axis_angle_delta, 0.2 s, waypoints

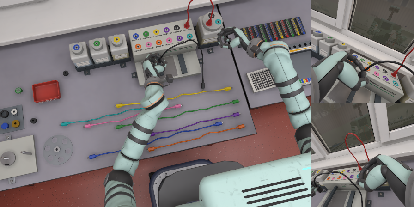R 589 -152 917, 14 88 -45, 98 -17 -4, 0, tips 15 36 90, 16 46 91, 6 37 57. L 591 45 872, 57 -70 -44, -77 -64 4, 0, tips 14 -31 90, 16 -45 92, 6 -38 53. Base. Camera 187 160 1801, 25 -6 -97, -22 -98 0

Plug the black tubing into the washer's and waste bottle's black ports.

right position: -0.1 -1.0 -0.1; rotation: 0.99 -0.09 -0.05 0.6; gripper: 0.0; thumb: 0.0 0.2 -0.1; index: 0.0 -0.1 -0.1; middle: 0.0 0.0 -0.1
left position: -0.1 -0.9 0.1; rotation: 1.00 -0.04 0.00 0.5; thumb: 0.1 -0.4 -0.2; index: 0.1 0.5 -0.3; middle: 0.0 0.0 0.0
base: -0.2 -3.7 0.1
